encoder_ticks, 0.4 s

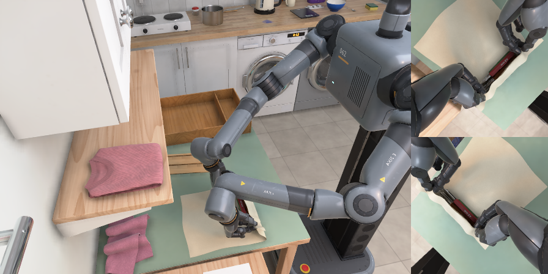R joints 55 5 -55 53 69 -92 40, 490 54 873, -85 -1 -53, 52 21 -83, 0, tips 17 44 120, 24 58 124, 6 56 123, -14 42 56. L joints 33 31 -33 76 61 -105 23, 484 210 873, -85 -2 -53, -52 20 83, 0, tips 17 -38 123, 24 -51 125, 6 -49 125, -14 -42 56. Torso joints 754. Base. Camera 681 720 1699, -9 -76 -64, -99 16 -5
2674,2110,1428,2646,2833,999,2499,0,17,44,120,24,58,124,6,56,123,-14,42,56,2423,2405,1675,2910,2743,857,2314,0,17,-38,123,24,-51,125,6,-49,125,-14,-42,56,754,0,0,2048

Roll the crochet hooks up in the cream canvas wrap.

2673,2126,1441,2687,2835,973,2519,0,20,60,113,23,45,119,6,48,119,-13,42,56,2425,2414,1687,2936,2753,833,2328,1,20,-64,112,23,-35,118,6,-37,118,-13,-42,57,737,0,0,2048
